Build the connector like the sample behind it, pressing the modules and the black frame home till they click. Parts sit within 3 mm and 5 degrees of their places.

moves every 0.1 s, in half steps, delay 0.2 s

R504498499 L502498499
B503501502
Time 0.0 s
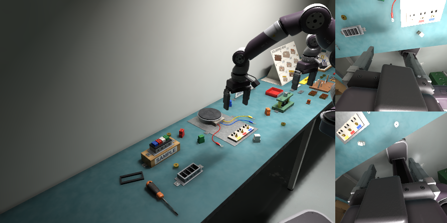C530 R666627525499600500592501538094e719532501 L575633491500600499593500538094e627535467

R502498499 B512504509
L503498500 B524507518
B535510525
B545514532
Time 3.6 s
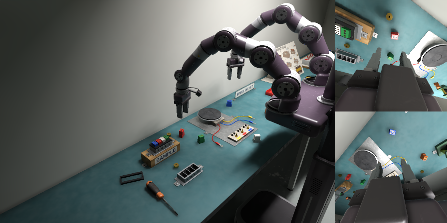C530 R601649607500600499598501518054e646549574 L517671530501600499552500585054e560563508

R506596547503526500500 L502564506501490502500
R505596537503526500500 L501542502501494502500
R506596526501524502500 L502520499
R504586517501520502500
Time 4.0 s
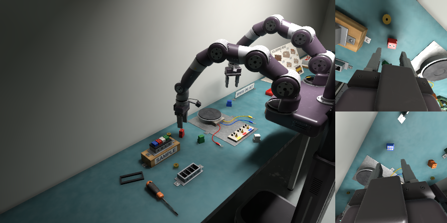C530 R602670618500600500600500498054e641564584 L517685532500600500545500589054e557574511

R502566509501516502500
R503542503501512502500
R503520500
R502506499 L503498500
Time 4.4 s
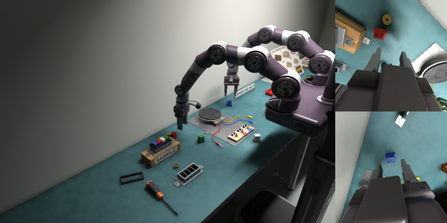C530 R603684621500600500599500486054e638576589 L517686532500600500545500589054e556575511

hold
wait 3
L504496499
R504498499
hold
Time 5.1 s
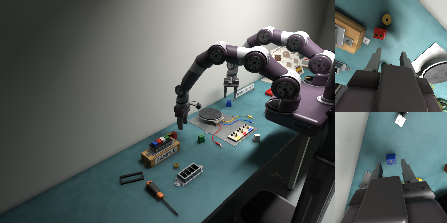C530 R603685621500600500599500485054e638576589 L517686532500600500545500589054e557575511

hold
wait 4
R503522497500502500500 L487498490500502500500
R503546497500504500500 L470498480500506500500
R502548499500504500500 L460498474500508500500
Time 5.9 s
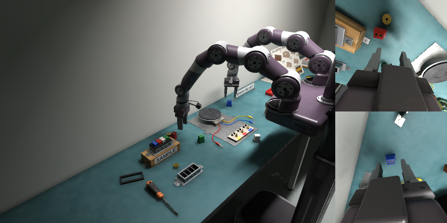C530 R603686621500600500599500485054e638578589 L517686532500600500545500589054e556575510

R500538500500504500460 L457498474500506500500
R502520499501502502460 L468500477498504501500
R502504499501500502460 L480498485498504501500
R504498499500500500473 L492496494
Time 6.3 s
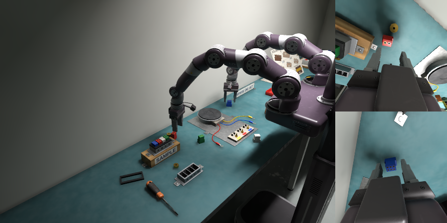C530 R603696620500600500598500482036e636585590 L507686527501600500549500587054e552579506

hold
hold
R503494500
R502476499500504500500
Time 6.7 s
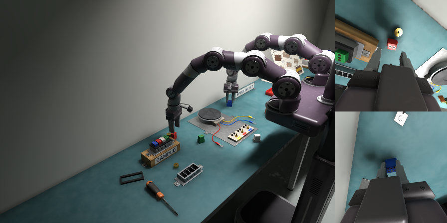C530 R603696620500600500598500482027e636585590 L505686526500600499551500586054e552580506

R502454493500510500500
R500434482500520500500
R499420467500528500500
R497420450500530500500
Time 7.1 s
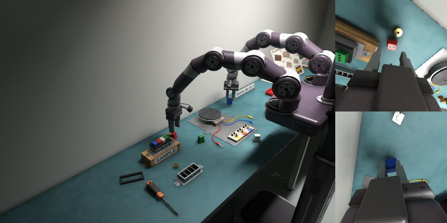C530 R603687619500600500597500474027e637577588 L505686526500600499551500586054e552580506

R494426434500534500500
R491438421499534498500
R491450411499534498500
R491464406499534498500
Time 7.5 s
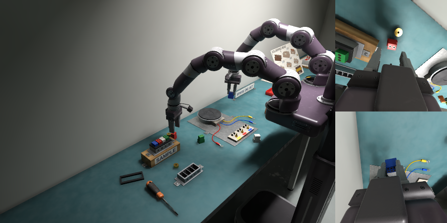C530 R601672605500600501587501451027e638561578 L505686526500600499551500586054e552580506

R491474406499534498500
R492484416498530501500
R494492427498526501500
R496500446498518501500
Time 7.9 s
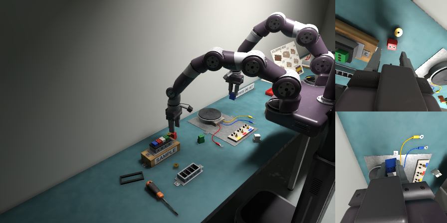C530 R598666585500600501573501432027e638554566 L505686525500600499551500586054e552580506

R499502467500512500500
R500500484
hold
hold
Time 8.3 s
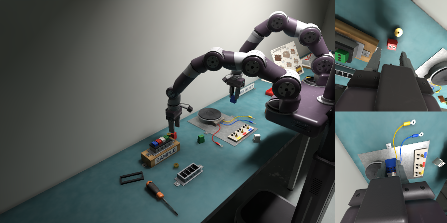C530 R597666577500600501566500425027e637553561 L505686526500600499551500586054e552580506

hold
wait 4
L502522499
L503548500501500502500
L503550500
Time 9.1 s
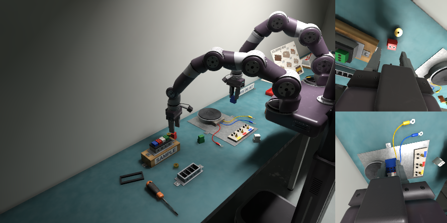C530 R597666577500600501566500425027e637553561 L505687526500600500551500586054e551582506

L501536502
L503518500
hold
L504498499
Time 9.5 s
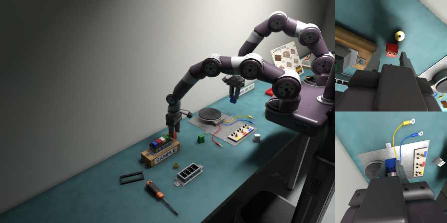C530 R597666577500600501566500425027e637553561 L505697526500600500551500586054e550589507

L504498499500502500460
L503498500500502500460
L502498499500500500460
L502498499500500500473
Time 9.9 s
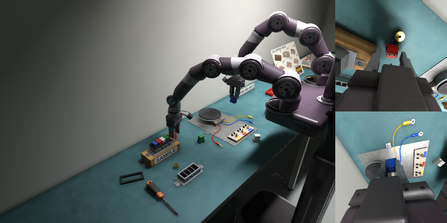C530 R597666577500600501566500425027e637553561 L505697526500600500551500586036e550589507

L503494500
L503478500
L504456499
L504434499
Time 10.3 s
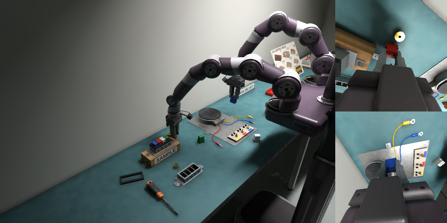C530 R597666577500600501566500425027e637553561 L505696526500600500551500586027e550587506

L504420499
L503412500
L503408500
L503416500
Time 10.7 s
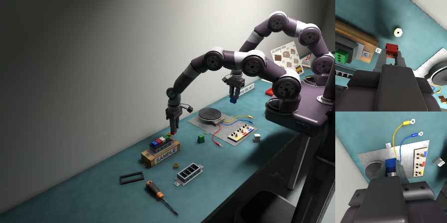C530 R597666577500600501566500425027e637553561 L505682526499600500551500586027e553574505

L503432500
L502450499
L502466499
L503484500
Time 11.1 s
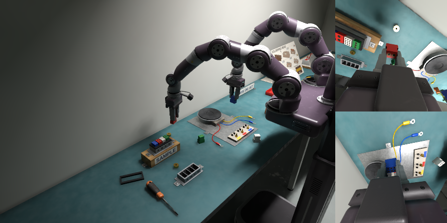C530 R597666577500600501566500425027e637553561 L505665526500600500551500586027e557565504

L503494500
hold
hold
B500502500
B498506500
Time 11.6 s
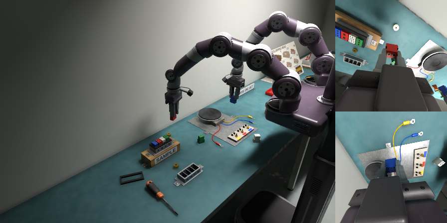C530 R597666577500600501566500425027e637553561 L505663526500600500551500586027e557564503

B496512500
R502498496500500500500 B495519500
B493527500
B491533501
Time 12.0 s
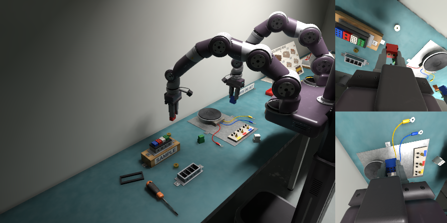C530 R595666573500600500566500425027e634553557 L503662522500600500551500586027e554564499

B489539501
B488544500
B487548500
B486553501
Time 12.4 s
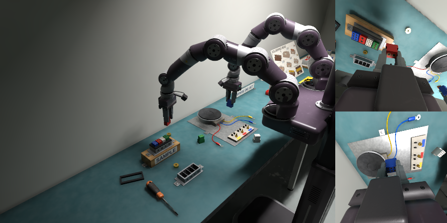C530 R586666561500600500566500425027e624553542 L494663509500600500551500586027e545564485

B485557501
B484560501
B483562501
B482565501
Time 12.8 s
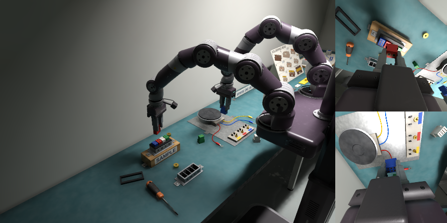C530 R572666540500600500566500425027e610553521 L480663488500600500551500586027e531564463

B482566500
B481567500
B481567501
B482565501
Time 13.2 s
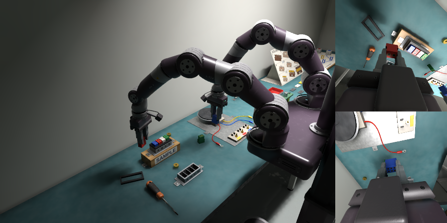C530 R556666515500600500566500425027e593553496 L464663463500600500551500586027e514564438

B483565501
B483562501
B484559501
B485557501
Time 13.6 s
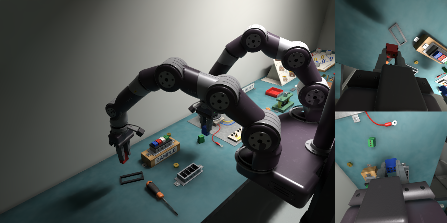C530 R539666489500600501566500425027e577553471 L447663437500600500551500586027e498564413

B486552501
B487547500
B488543500
B490537500
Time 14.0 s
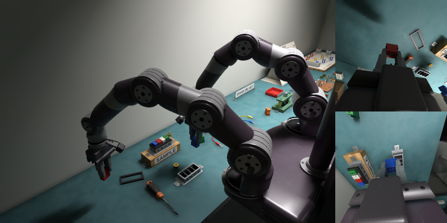C530 R524666468501600501567500425027e563553451 L433663416500600500550500586027e484564392

B491532501
B493525501
B495518500
B497512500
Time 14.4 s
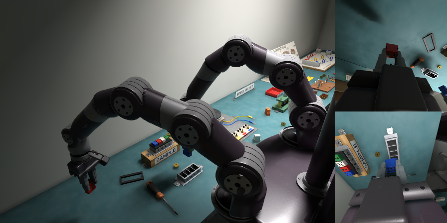C530 R516666454500600501567500425027e555553438 L424663402500600500550500586027e476564380

B498506500
hold
hold
hold
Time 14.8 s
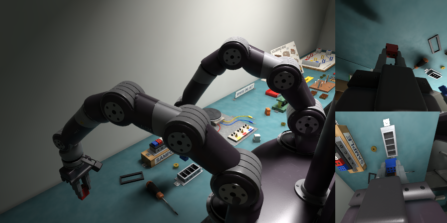C530 R513666451500600500567500425027e553553435 L422663398500600500550500586027e474564377

hold
R499522496
R498550494
R496568495
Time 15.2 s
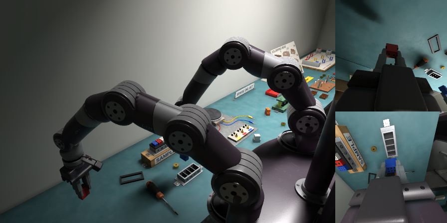C530 R513667451500600500567500425027e552555435 L422663398500600500550500586027e474564377

R496572495
R499558496500502503500
R500538497
R503516497
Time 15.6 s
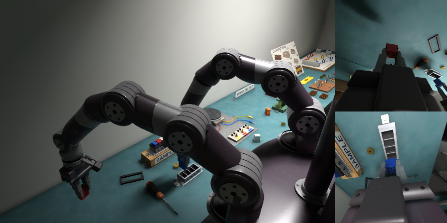C530 R512683449500600500566500425027e546565437 L422663398500600500550500586027e474564377

R503504497
hold
R503498500
hold
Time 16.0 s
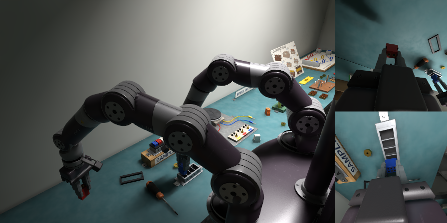C530 R512685449500600500566500425027e545567437 L422663398500600500550500586027e474564377

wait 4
R507506499
R510512499497500500500
R507516499
R503518500
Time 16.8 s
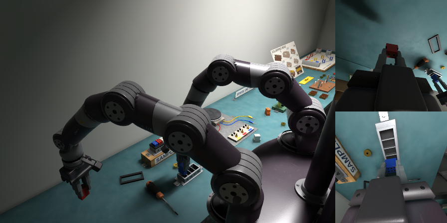C530 R512686449500600500566500425027e545568438 L422663398500600500550500586027e474564377

R503520500
R504516499
R504510499
hold
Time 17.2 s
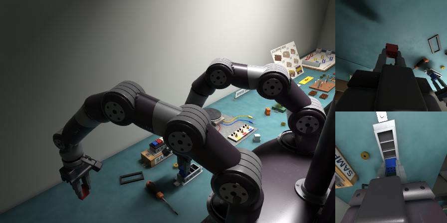C530 R512690449500600499566499425027e544572438 L422663398500600500550500586027e474564377

hold
hold
R504514499
R504526499
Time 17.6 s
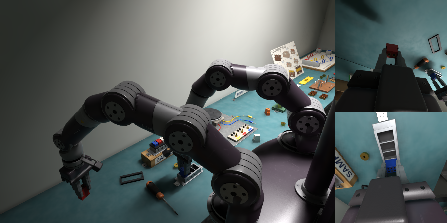C530 R513691449500600499566500425027e544572438 L422663398500600500550500586027e474564377

R504526499
R504526499
R504526499
R504526499
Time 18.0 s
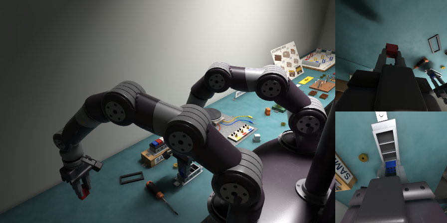C530 R513694449500600499566500425027e543575439 L422662398500600500550500586027e474564377

R504514499
R504500499
R504496499
hold
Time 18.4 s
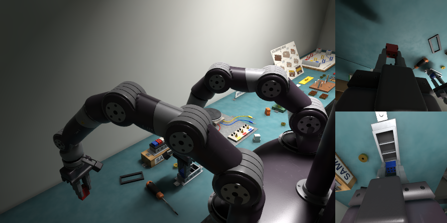C530 R513694449500600499566500425027e543574439 L422663398500600500550500586027e474564377

hold
hold
R503498497500500500527 L525496511500492500500
L547494525500484500500
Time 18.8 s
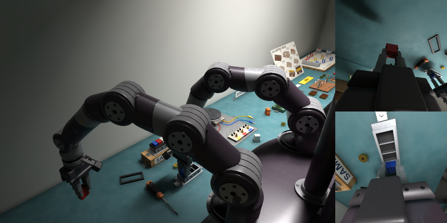C530 R513694449500600499566500425027e543574439 L422663398500600500550500586027e474564377

R503498500 L570494540500476500500
R504494502 L586496550500470500500
R504474502 L595500554500468500500
R508452504500498500500 L596500555500466497500
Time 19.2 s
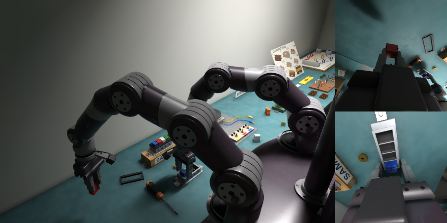C530 R513694449500600499566499425054e543574438 L436662406499600500535501594027e482557381

R527436517500490500500 L596500555500466497500
R551432530500484500500 L598502554502466499500
R570442543500480500500 L598504554502466499500
R583452553499478498500 L597506557502466499500
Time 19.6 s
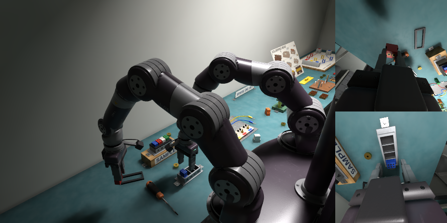C530 R518681453499600499571500429054e549562440 L456663418499600500510500600027e492552389

R589464556499480498500 L597508557502468499500
R592472556502480499500 L597510557502466499500
R593480555502480499500 L596512555502466499500
R592484556500480497500 L595514554500466497500
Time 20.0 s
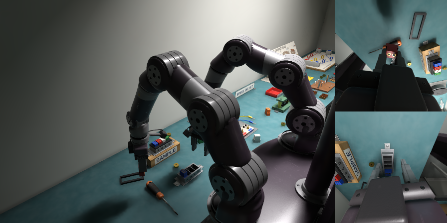C530 R537673465499600499581500442054e562553447 L477665430499600500484500599027e503551397

R593486558500478497500 L595516554500466497500
R593490558499478498500 L595520554502466499500
R594494559500480500500 L595528554502466499500
R596498558502480499500 L591534552502466499500
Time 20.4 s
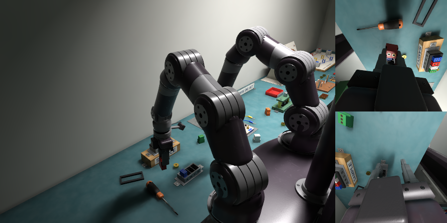C530 R556670478499600499589500455054e575549455 L498669442500600500459500591027e514554405

R593500558502478499500 L579538544502468499500
R592502556502478499500 L562542537502474499500
R592506556502480499500 L542538525502480499500
R593510558502480499500 L523530512500486500500
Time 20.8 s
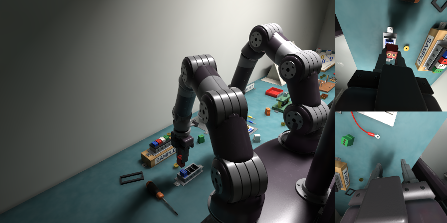C530 R577670491499600499595501470054e589549464 L515677452500600500439500579027e523561414

R589514556503480497500 L510516502
R590518555502478496500
R590524555500478497500 L500500497502500499500
R588532554502480499500
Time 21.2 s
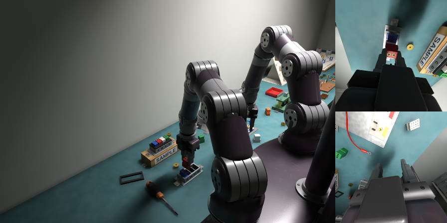C530 R597673503500600499599500486054e601554472 L518681453500600499434500575027e525565417

R577540548502482499500
R562544539502484499500
R542538525502488499500
R523530512502492499500
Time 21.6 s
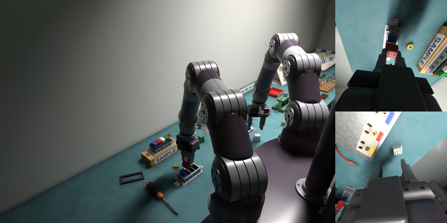C530 R613682514499600499600501500054e612563479 L518681454500600500434500575027e525565417

R508516504
hold
hold
hold
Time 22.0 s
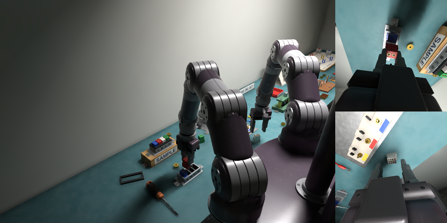C530 R616686516500600499600500503054e614568482 L518681453500600500434500575027e525565417

hold
hold
L497498497
R499498496
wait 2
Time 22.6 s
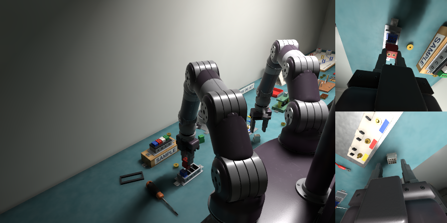C530 R616686516500600500600500503054e614568482 L518681453500600500434500575027e525565416

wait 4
R502522499503502500500 L505504496
R504544502503504500500 L509512498
R504544502500504500500 L507524499
R503534500500504500500 L502534499
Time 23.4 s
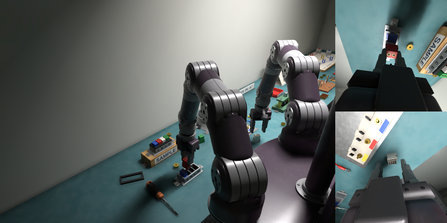C530 R616690516500600500600500502054e614572483 L518682453500600500434500575027e525566417

R502518499 L500530497
L499522496
L499518496
L500516497
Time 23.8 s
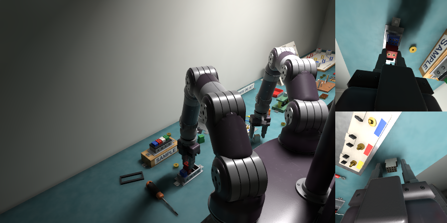C530 R617696517500600500600500500054e615576485 L519689454500600500434500575027e525571419

L500512497
hold
hold
R499498498500500500460 L499514496
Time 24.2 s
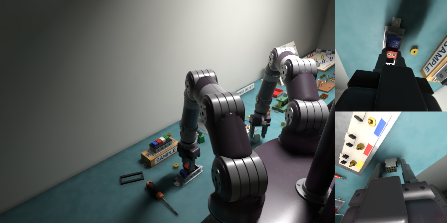C530 R617696516500600500600500500054e615576485 L519692453500600500434500575027e525573420

R499498498500500500460 L499526496
R499498498500500500460 L500526497
R500498497500500500490 L500526497
R499498498500500500490 L499528496
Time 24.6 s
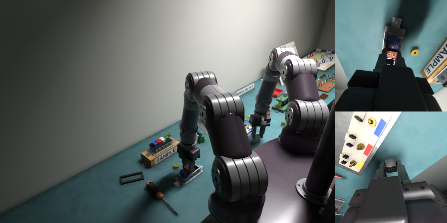C530 R617696516500600500600500500027e615576485 L519694453500600500434500575027e525575421

R499498498500500500490 L499526496
R498498501 L499512496
L499500496
L499496496
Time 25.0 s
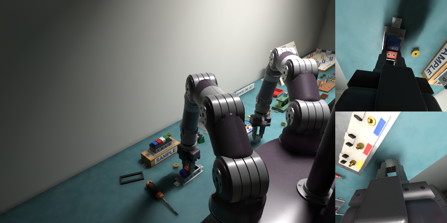C530 R617696516500600500600500500027e615576485 L519695454500600500434500575027e525576421

hold
hold
hold
hold
